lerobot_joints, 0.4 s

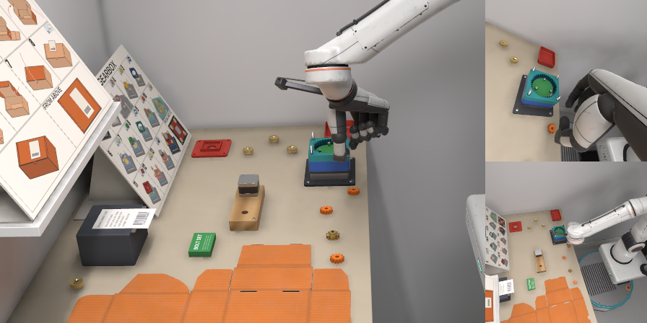R joints 4 1 124 -63 88 102, 424 -162 887, 0 -2 -100, -42 -91 2, 12, tips 24 42 153, 25 88 155, 9 62 104, -14 57 92, -30 56 84. Torso joints 405. Base. Camera 423 1433 1677, 13 -89 -44, -99 -11 -9
{"j1.pos": 4.0, "j2.pos": 0.8, "j3.pos": 124.2, "j4.pos": -62.7, "j5.pos": 88.3, "j6.pos": 101.7, "grip.pos": 8, "thumb_x.pos": 24.3, "thumb_y.pos": 42.2, "thumb_z.pos": 153.0, "index_x.pos": 25.1, "index_y.pos": 88.5, "index_z.pos": 155.1, "middle_x.pos": 9.0, "middle_y.pos": 61.7, "middle_z.pos": 104.1, "ring_x.pos": -14.0, "ring_y.pos": 57.5, "ring_z.pos": 92.4, "little_x.pos": -29.9, "little_y.pos": 55.7, "little_z.pos": 83.5, "t1.pos": 405.3, "forward.pos": 0.0, "left.pos": 0.0, "turn_left.pos": 0.0}

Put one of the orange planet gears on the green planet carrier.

{"j1.pos": 2.1, "j2.pos": 3.2, "j3.pos": 125.4, "j4.pos": -60.8, "j5.pos": 88.7, "j6.pos": 108.0, "grip.pos": 12, "thumb_x.pos": 23.9, "thumb_y.pos": 39.4, "thumb_z.pos": 154.5, "index_x.pos": 24.2, "index_y.pos": 92.5, "index_z.pos": 156.4, "middle_x.pos": 8.9, "middle_y.pos": 61.9, "middle_z.pos": 105.9, "ring_x.pos": -14.1, "ring_y.pos": 57.7, "ring_z.pos": 93.7, "little_x.pos": -29.8, "little_y.pos": 55.4, "little_z.pos": 84.8, "t1.pos": 405.3, "forward.pos": 0.0, "left.pos": 0.0, "turn_left.pos": 0.0}
